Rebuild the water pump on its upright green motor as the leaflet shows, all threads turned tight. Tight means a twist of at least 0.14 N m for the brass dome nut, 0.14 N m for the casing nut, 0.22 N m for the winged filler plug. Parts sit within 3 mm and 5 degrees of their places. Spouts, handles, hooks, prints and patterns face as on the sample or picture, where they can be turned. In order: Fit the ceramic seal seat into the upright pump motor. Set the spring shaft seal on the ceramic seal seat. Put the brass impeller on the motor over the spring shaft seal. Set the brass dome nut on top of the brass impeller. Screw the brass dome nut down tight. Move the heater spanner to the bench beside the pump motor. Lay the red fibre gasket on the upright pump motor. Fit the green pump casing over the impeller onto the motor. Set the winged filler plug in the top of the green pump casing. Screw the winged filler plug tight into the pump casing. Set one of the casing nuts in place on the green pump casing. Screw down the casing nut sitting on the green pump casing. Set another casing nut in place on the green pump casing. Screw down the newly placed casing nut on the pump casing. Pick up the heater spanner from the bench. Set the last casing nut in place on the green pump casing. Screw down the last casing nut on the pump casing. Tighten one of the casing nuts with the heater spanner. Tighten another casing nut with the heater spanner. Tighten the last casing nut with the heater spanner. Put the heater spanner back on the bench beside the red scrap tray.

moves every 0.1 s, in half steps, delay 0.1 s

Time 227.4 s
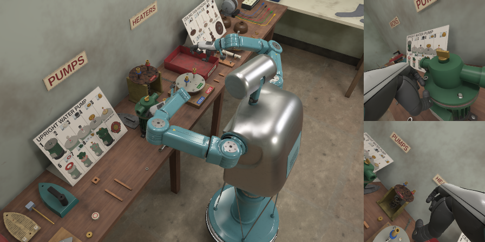C548 R516750597460591515415458532032t516514609i516580609m506543575e619746607 L458790525476592532588507547005t517467606i518439608m506456574e470738454

L423504453e484500435
L480506462e492498460
L556502505e503500517
L592498542e514500563
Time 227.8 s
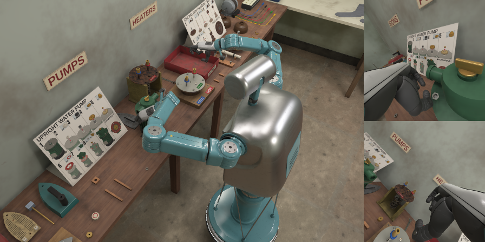C548 R516750597460591514415458532032t516514609i516580609m506543575e619746607 L447791517477592532588506547006t517468607i518438608m506456574e468738443

L562502553
L504500535
L440500492
L404502458
